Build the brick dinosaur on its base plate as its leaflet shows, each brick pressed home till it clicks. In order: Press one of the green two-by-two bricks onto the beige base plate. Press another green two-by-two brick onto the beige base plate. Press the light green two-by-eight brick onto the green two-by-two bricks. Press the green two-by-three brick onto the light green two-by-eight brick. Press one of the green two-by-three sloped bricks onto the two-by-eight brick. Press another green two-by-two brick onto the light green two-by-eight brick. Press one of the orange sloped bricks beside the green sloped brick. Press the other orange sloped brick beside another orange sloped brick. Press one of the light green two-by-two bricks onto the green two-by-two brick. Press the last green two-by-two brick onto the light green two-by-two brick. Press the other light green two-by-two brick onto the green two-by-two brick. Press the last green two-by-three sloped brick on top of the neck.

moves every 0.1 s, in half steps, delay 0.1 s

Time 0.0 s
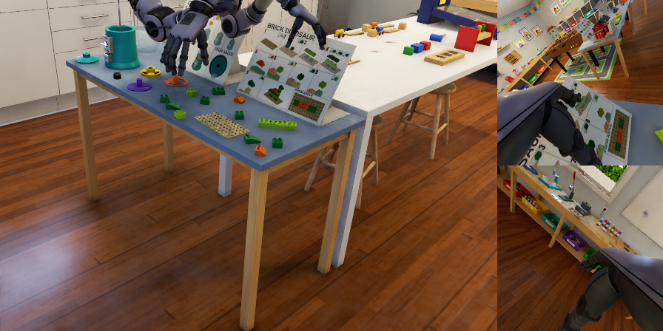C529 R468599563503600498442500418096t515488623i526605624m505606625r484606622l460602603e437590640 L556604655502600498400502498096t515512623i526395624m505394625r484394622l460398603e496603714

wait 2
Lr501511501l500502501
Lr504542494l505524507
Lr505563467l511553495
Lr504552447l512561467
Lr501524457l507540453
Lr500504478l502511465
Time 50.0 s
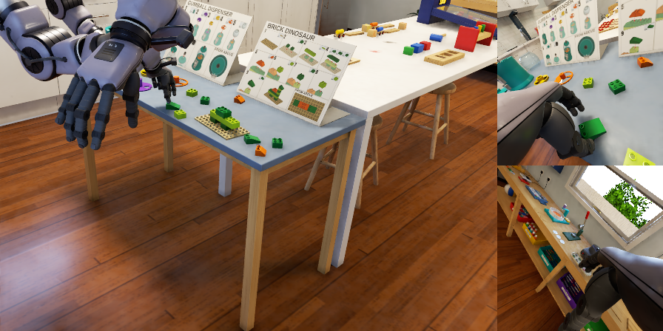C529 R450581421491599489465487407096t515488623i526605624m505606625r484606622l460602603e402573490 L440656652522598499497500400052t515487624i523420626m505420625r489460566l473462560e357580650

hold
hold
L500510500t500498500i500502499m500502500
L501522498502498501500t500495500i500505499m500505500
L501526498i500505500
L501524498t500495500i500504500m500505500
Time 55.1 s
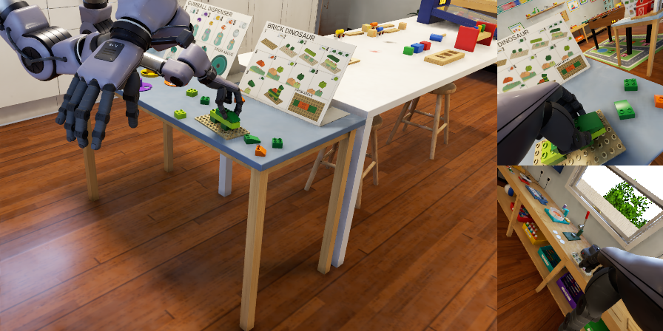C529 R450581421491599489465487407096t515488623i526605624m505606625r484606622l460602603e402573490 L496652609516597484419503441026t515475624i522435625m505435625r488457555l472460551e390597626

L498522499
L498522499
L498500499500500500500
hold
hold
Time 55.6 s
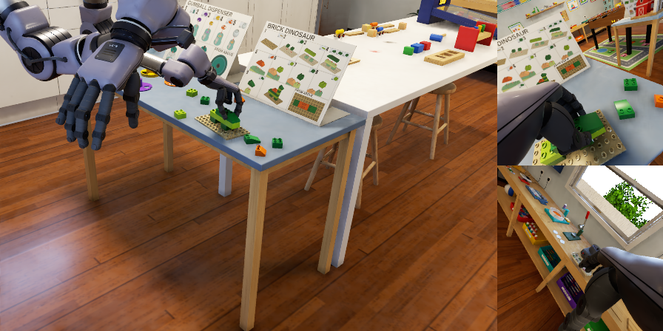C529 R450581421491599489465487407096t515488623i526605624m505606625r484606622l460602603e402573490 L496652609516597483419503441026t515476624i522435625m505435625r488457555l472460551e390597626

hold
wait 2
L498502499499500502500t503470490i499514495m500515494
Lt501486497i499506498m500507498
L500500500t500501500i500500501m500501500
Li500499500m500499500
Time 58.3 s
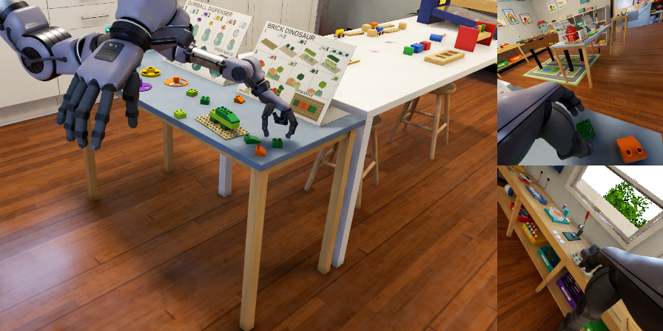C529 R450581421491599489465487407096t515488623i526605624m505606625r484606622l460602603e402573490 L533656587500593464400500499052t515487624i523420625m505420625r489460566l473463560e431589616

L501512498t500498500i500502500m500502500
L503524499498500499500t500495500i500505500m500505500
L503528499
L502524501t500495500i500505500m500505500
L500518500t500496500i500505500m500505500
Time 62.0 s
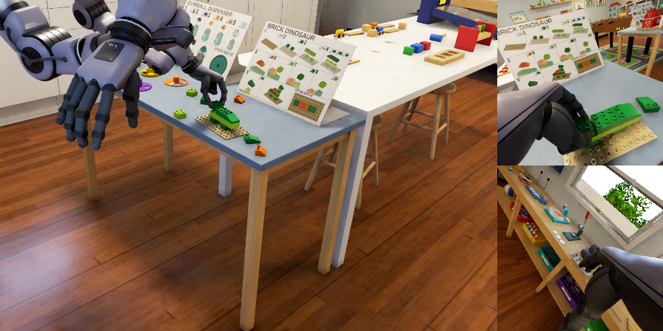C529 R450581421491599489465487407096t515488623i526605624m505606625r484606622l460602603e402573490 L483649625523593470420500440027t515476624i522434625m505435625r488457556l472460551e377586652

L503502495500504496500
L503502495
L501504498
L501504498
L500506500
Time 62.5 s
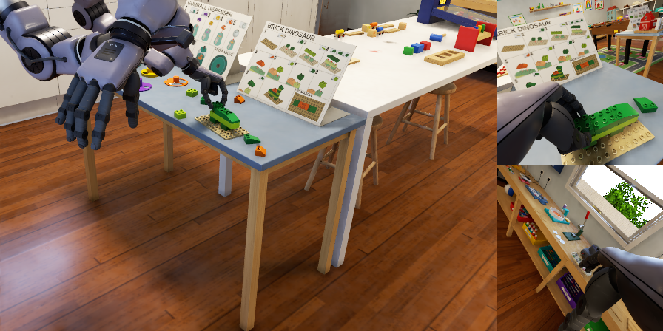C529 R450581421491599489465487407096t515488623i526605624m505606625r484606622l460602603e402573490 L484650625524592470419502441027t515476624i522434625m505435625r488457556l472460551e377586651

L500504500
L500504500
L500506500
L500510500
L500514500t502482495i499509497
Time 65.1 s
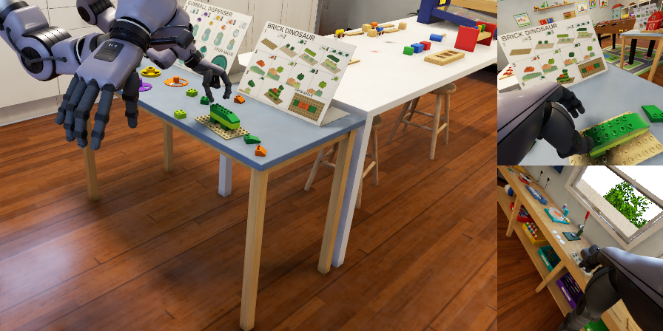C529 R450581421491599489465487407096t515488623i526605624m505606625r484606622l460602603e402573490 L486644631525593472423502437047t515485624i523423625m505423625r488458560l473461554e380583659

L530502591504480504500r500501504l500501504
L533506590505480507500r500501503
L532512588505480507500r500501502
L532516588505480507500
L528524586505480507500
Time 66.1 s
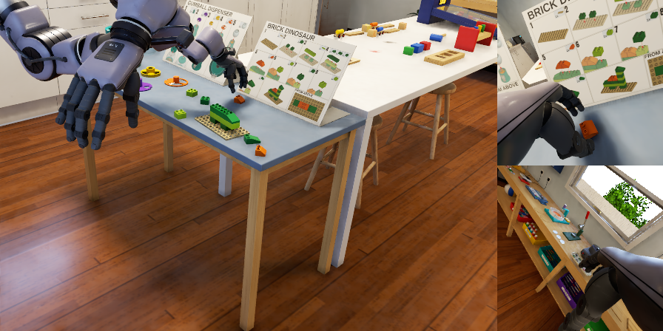C529 R450581421491599489465487407096t515488623i526605624m505606625r484606622l460602603e402573490 L501653675521597487449499414052t515487624i524420625m505420625r489460566l473462559e403575669

L499516502
hold
hold
hold
L501512498t500498500i500502500m500501500
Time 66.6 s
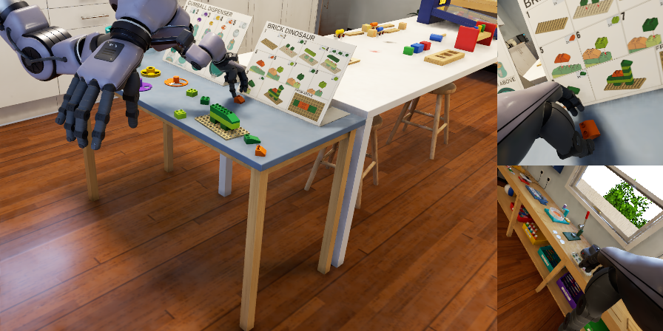C529 R450581421491599489465487407096t515488623i526605624m505606625r484606622l460602603e402573490 L502657677521597488451500413052t515487624i524420625m505420625r489460566l473462559e404578665

L501522498502498501500t500495500i500505500m500505500
L501526498
L501524498500500500500t500495500i500505500m500505500
L500518500t500496500i500504500m500505500
L498510499t500496500i500504500
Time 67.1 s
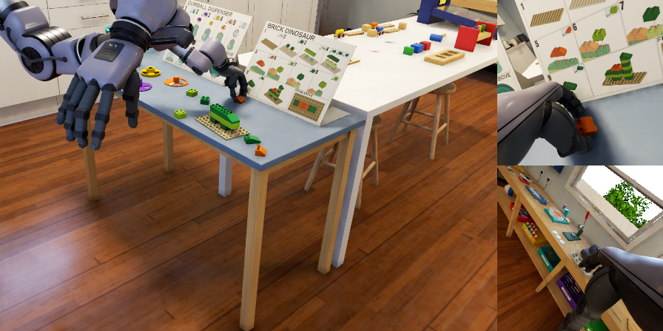C529 R450581421491599489465487407096t515488623i526605624m505606625r484606622l460602603e402573490 L502662676520597489452500413043t515483624i523425625m505425625r489460566l473462559e405581661

Lt500496500i500504500m500504500
Li500504500m500504500
L500502500t500497500i500504500m500504500
Lt500496500i500504500m500504500
L500500500i500504500m500504500
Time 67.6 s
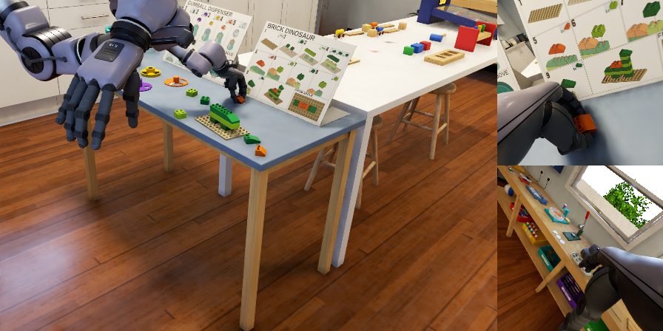C529 R450581421491599489465487407096t515488623i526605624m505606625r484606622l460602603e402573490 L502663676521597489451500413032t515478624i522431625m505431625r489460566l473462559e405582660

L498496499t500501500i500501500m500504500
L499484497500502500500t501492498i500503499m500503499r500500499
L501468494500504500500t502481495i499507498m500506497r500500497l500500498
L496448476500508500500t502477494i499509498m500508497
L493436452500512500500t501483496i499507498m500507497r500500497l500500497
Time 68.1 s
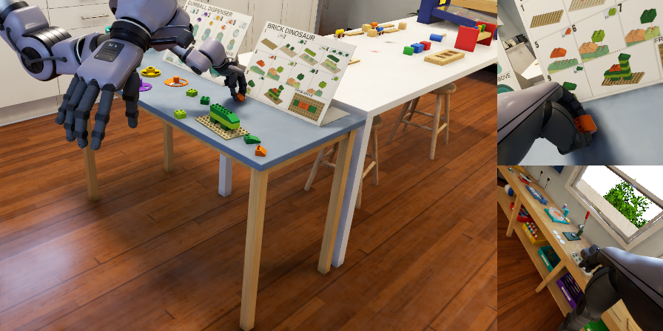C529 R450581421491599489465487407096t515488623i526605624m505606625r484606622l460602603e402573490 L502660676521597488450500413028t515476624i522433625m505433625r489460565l473462559e404580663

L490440430500516500500t501482496i499510498m500509497r500500497
L490450417500518500500t502480494i499511497m500510496l500500498
L488462409500518500500t502477493i499512497m500511496r500500497l500500498
L486470408500516500500t503476492i499512496m500512495r500499497l500500498
L488474404498516499500l500499498
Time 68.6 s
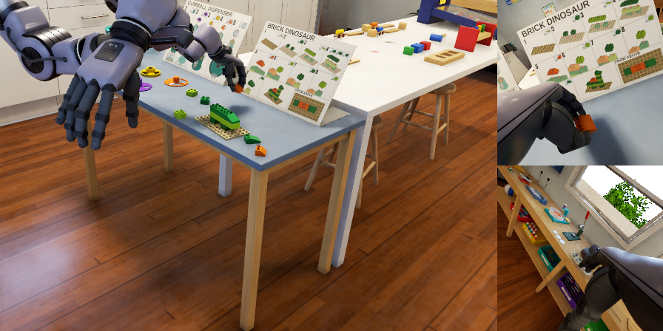C529 R450581421491599489465487407096t515488623i526605624m505606625r484606622l460602603e402573490 L499645658519597486439501421026t515474624i522433625m505433625r489460561l473462555e398578667

L488478404498516499500r500499497l500499498
L488484404499516502500
L487488402499518502500t502484496i499509498m500508497r500499498l500499498
L487492402498518499500
L488498404498516499500r500499499
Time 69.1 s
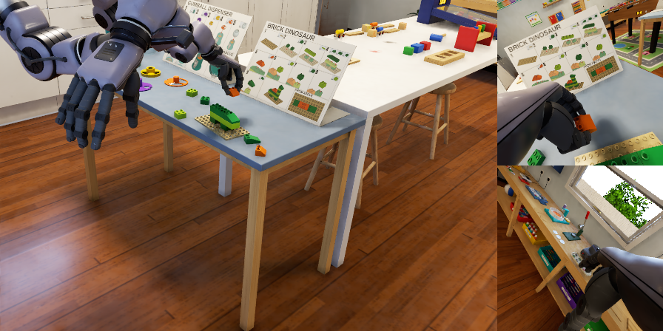C529 R450581421491599489465487407096t515488623i526605624m505606625r484606622l460602603e402573490 L496640632517597483428501431026t515474624i522433625m505433625r488458556l473461552e392588652

L489508416500514500500l500499499
L490518430500512500500
L495522462500508500500
L499522488
L500516500
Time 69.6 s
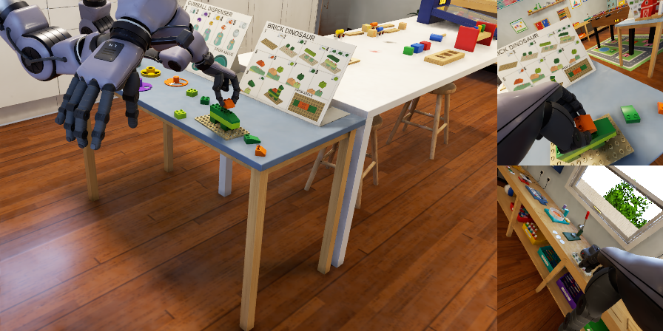C529 R450581421491599489465486407096t515488623i526605624m505606625r484606622l460602603e402573490 L493643612515597482420501440027t515475624i522433625m505433625r488457556l472460551e387595632

L500508500498500499500
hold
hold
hold
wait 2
L498502499498502499500
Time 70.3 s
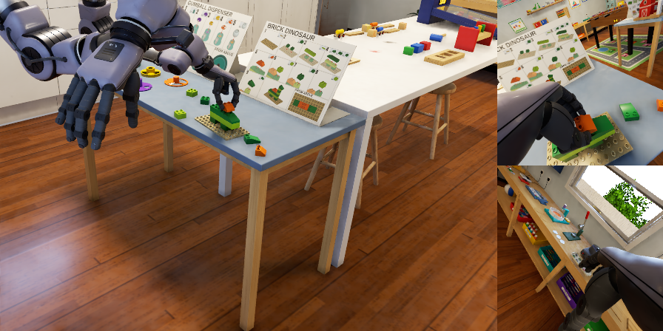C529 R450581421491599489465487407096t515488623i526605624m505606625r484606622l460602603e402573490 L493645612515597481420501440027t515475624i522433625m505433625r488457556l472460551e387596632

L498504499499504497500
L500506500
L500506500
L500504500
L500504500
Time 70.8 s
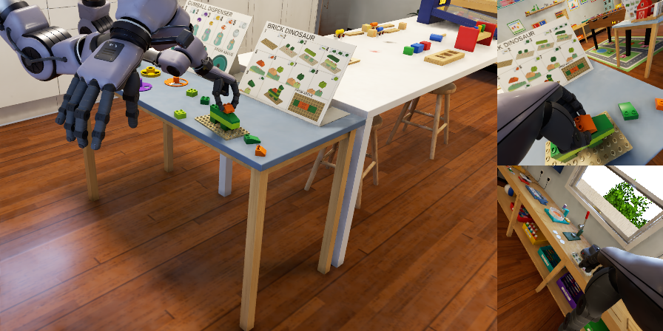C529 R450581421491599489465487407096t515488623i526605624m505606625r484606622l460602603e402573490 L493646612516597480419502441027t515475624i522433625m505433625r488457556l472460551e387595632

L500504500
L500506500
L500510500
L498514499t501482495
L498516499t502479494i499510497m500509497
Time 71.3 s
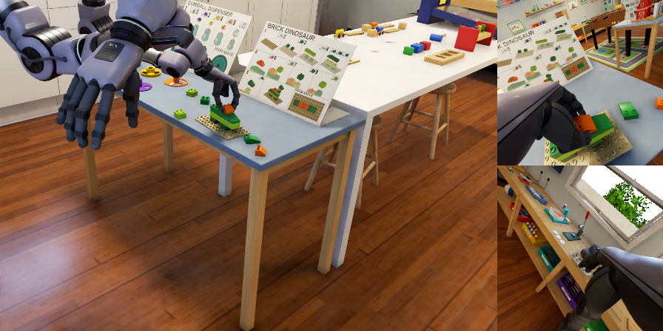C529 R450581421491599489465487407096t515488623i526605624m505606625r484606622l460602603e402573490 L493647612516597480419502441027t515475624i522433625m505434624r488457556l472460551e387595632

L498518499t502476493i499512497m500510497
L498518499t502475492i499512496m500511496
L497518501
L498500499500500500500i499511497
hold
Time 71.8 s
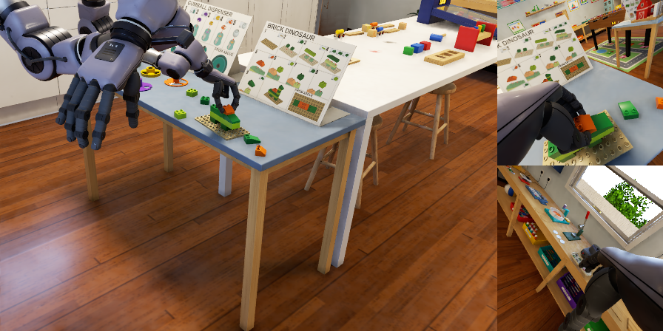C529 R450581421491599489465487407096t515488623i526605624m505606625r484606622l460602603e402573490 L493648612517597480419502441026t515475624i522434625m505434624r488457556l472460551e386595632

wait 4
Lt502484496i499508498m500507498
L500500500t500496499i500502499m500502499
Lt500501500i500499500m500499500
hold
L500498500t500501500i500499500m500499500
L500494500i500499500m500499500
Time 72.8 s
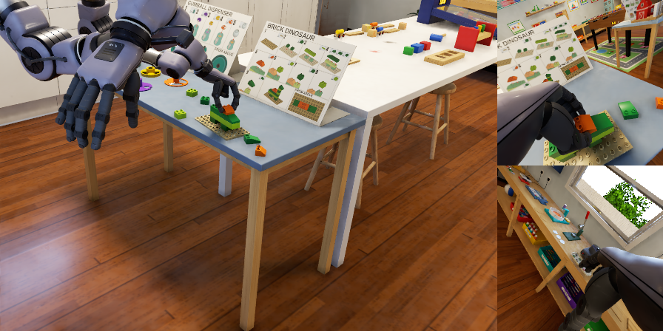C529 R450581421491599489465487407096t515488623i526605624m505606625r484606622l460602603e402573490 L493647612517597480419502441030t515477624i522432625m505432625r488457556l472460551e386595632

L500480500t500503500i500496500m500496500
L501466498500502500500t500507500i501493500m500492500r500501504l500501503
L506466492504516502500t500510500i501490500m500489500r500502506l501502505
L512476486504530504500t500507500i501492500r500502508l501502506
L516484481506536505500l500502505
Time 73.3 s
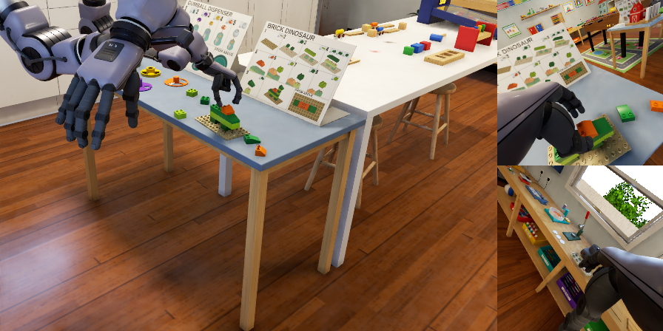C529 R450581421491599489465487407096t515488623i526605624m505606625r484606622l460602603e402573490 L493641611514597481415502448047t515485624i523423625m505422625r488459560l473461554e387595633

L519490476507538504500r500501504l500501504
L518494473507536504500
L518498473507536504500r500500502
L517498475506538501500
L517500475506536501500
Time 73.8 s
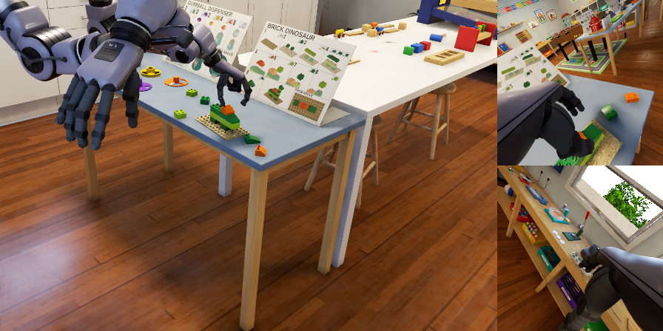C529 R450581421491599489465487407096t515488623i526605624m505606625r484606622l460602603e402573490 L498639604505599484402501480052t514487624i523420625m505420625r489460566l473463559e393595634

L518500473508538502500
L519500471506538501500
L517502475507536499500
L515504474507536499500
L516504472507536499500
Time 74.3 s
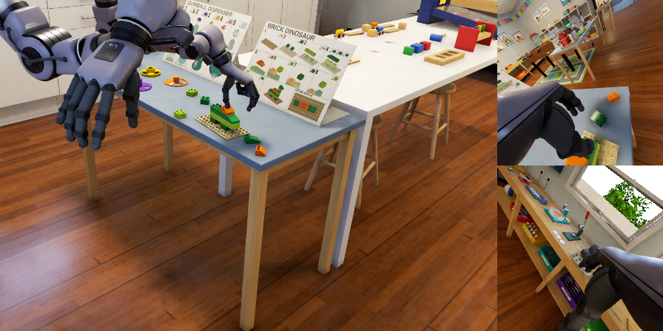C529 R450581421491599489465487407096t515488623i526605624m505606625r484606622l460602603e402573490 L502640597500600491401501515052t514487624i523420625m505420625r489460566l473463559e400595632

L518504473507538499500
L517506475508538497500
L515504474506536496500
L513506473506536496500
L515506474506538496500
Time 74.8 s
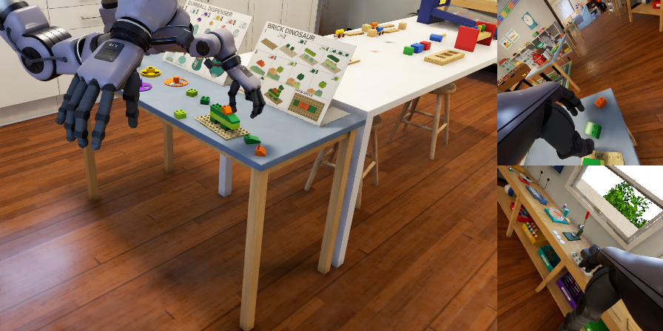C529 R450581421491599489465486407096t515488623i526605624m505606625r484606622l460602603e402573490 L506641590500600498412501548052t514487624i523420625m505420625r489460566l473463559e408595628

L514508476506536496500
L514508476506536496500
L515508474505536494500
L517508475505538494500
L514510476505538494500
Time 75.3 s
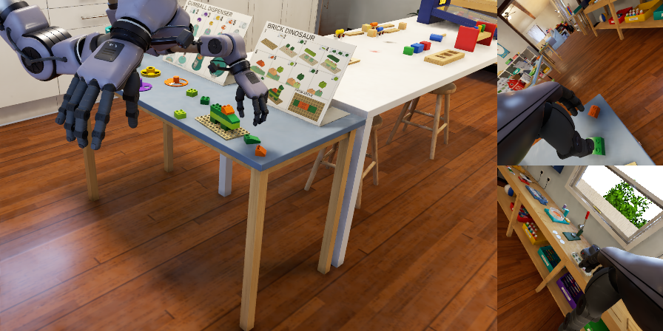C529 R450581421491599489465486407096t515488623i526605624m505606625r484606622l460602603e402573490 L511643584505600503433501575052t514487624i523420625m505420625r489460566l473463559e415594624

L513512478505536494500
L513514478503536495500
L513512478503538495500
L513514478504538493500
L513516479502536492500
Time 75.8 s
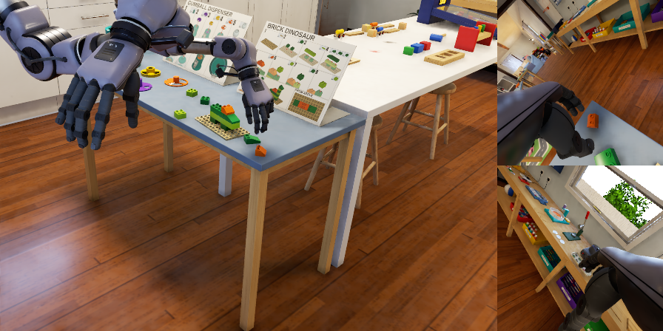C529 R450581421491599489465487407096t515488623i526605624m505606625r484606622l460602603e402573490 L515647578512599505464500593052t514487624i523420625m505420625r489460566l473463559e424592619

L510518480502536492500
L512520481502538492500
L511522483502536492500
L509524487502536492500
L504522491501534494500
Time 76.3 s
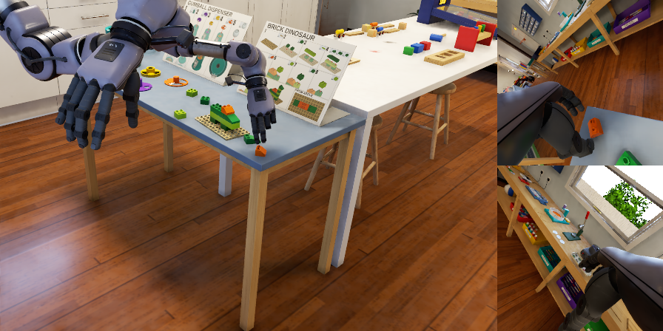C529 R450581421491599489465486407096t515488623i526605624m505606625r484606622l460602603e402573490 L518652572520598501497500600052t514487624i523420625m505420625r489460566l473463559e433589613

L503522495498530495500
L501518498500520496500
L499512502501510498500
L498508499
hold
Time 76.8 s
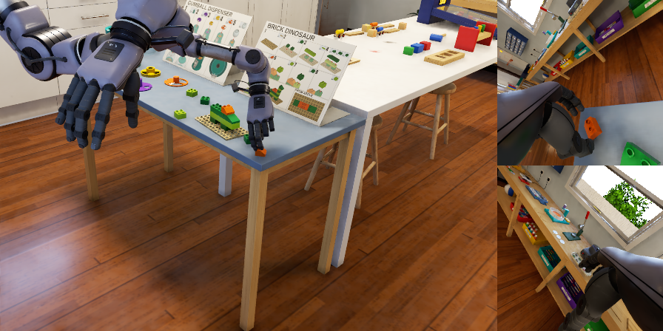C529 R450581421491599489465487407096t515488623i526605624m505606625r484606622l460602603e402573490 L518657571524597497516500599052t514487624i523420625m505420625r489460566l473463559e439585610

hold
hold
L499510502498500499500t501496500i500503500m500503500
L499522502t501495500i500505500m500504500
L499526502m500504500
L501522498t500496500i500504500m500504500
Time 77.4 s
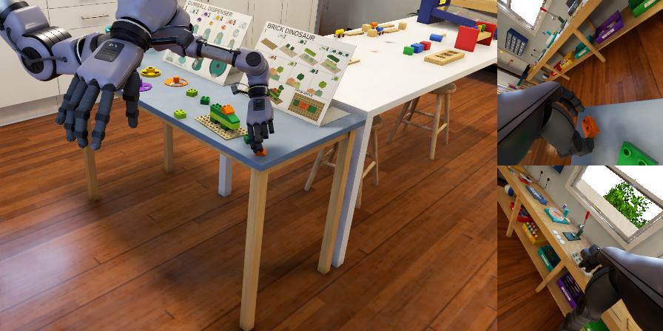C529 R450581421491599489465487407096t515488623i526605624m505606625r484606622l460602603e402573490 L518660572524597496516500599047t515484624i523423625m505422625r489460566l473463559e439585610

L501516498t500497500i500504500m500504500
L500510500t500497500i500504500m500504500
Lt500497500i500504500m500504500
L500502500t500497500i500504500m500504500
Lt500497500i500504500m500504500
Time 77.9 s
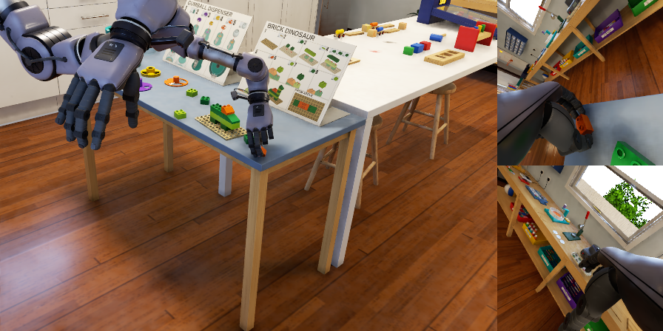C529 R450581421491599489465487407096t515488623i526605624m505606625r484606622l460602603e402573490 L518663571524597496516500599036t515479624i523429625m505428625r489460566l473463559e441584608

Lt500497500i500504500m500504500
Lt500496500i500504500m500504500
Lt500501500i500505500m500504500
L501500503t500495499i500502499m500501499
L501490503500498500500t501485497i500506498m500505498r500500497l500499498
L499480502502492501500t502474493i499509497m500508496l500500497
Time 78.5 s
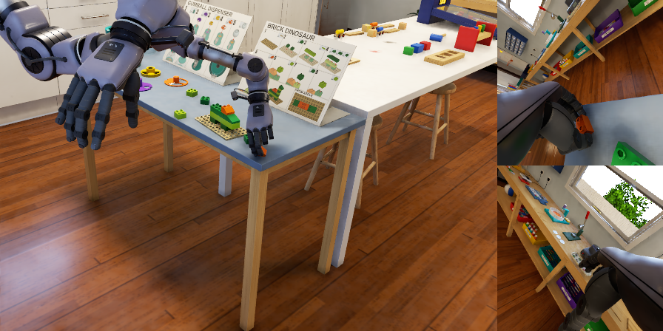C529 R450581421491599489465487407096t515488623i526605624m505606625r484606622l460602603e402573490 L518663571524597496516500599030t515478624i522434625m505434625r489460566l473463559e441584608

L496472503502480501500t502475492i499511497m500510496r500500497
L493468505499468502500t502475492i499513496m500512496r500500497l500500498
L492468512500464500500r500500497l500500498
L491470513500462500500r500500497l500500498
L488472514500462500500r500500497l500500498
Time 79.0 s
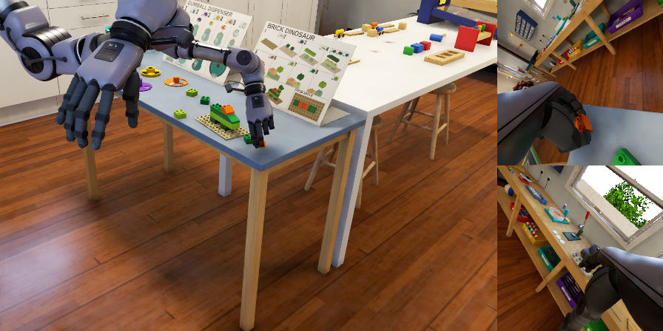C529 R450581421491599489465487407096t515488623i526605624m505606625r484606622l460602603e402573490 L517656573524597502496500600026t515474624i522433625m505433625r489460561l473462556e432589613

L487474518500464500500
L485476521500464500500t503476492r500499497l500499498
L487476522498462499500
L484478523498462499500
L483480525500462500500r500499499l500499499
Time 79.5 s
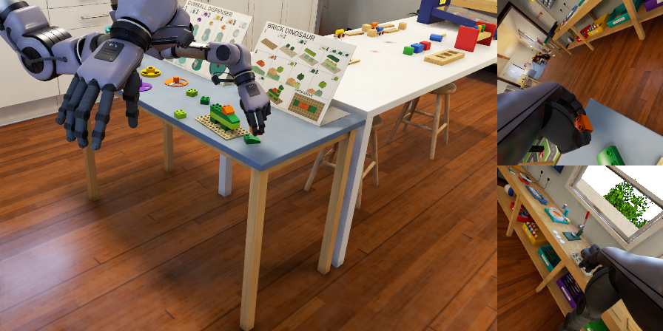C529 R450581421491599489465487407096t515488623i526605624m505606625r484606622l460602603e402573490 L514649578522597509462500592026t515474624i522433625m505433625r488459557l473462553e419594618

L483482525502464501500
L484484523500464500500
L483484525500462500500m500513495r500499499l500499499
L484486528500462500500
L484486528501464498500
